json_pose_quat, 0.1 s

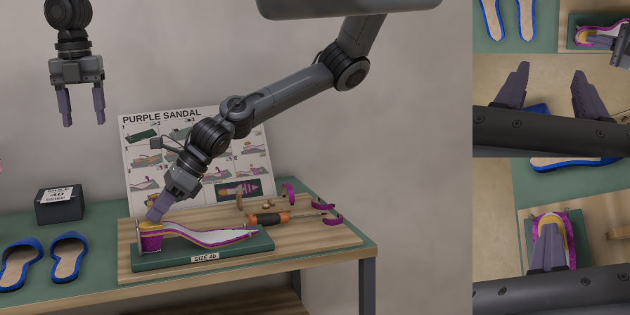R 444 81 112, 38 54 -75, 82 -58 0, 0. L 510 175 335, 1 -1 -100, -71 -71 0, 56. Base. Camera -415 716 504, 67 -70 -25, -74 -67 -7
{"right": {"position": [0.444, 0.081, 0.112], "rotation": [0.161, -0.831, -0.430, -0.313], "gripper": 0.000}, "left": {"position": [0.510, 0.175, 0.335], "rotation": [0.001, 0.924, -0.383, 0.005], "gripper": 0.056}, "base": [0.000, 0.000, 0.000]}

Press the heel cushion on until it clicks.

{"right": {"position": [0.437, 0.075, 0.091], "rotation": [0.157, -0.835, -0.432, -0.305]}, "left": {"position": [0.509, 0.175, 0.335], "rotation": [0.001, 0.923, -0.384, 0.004]}}
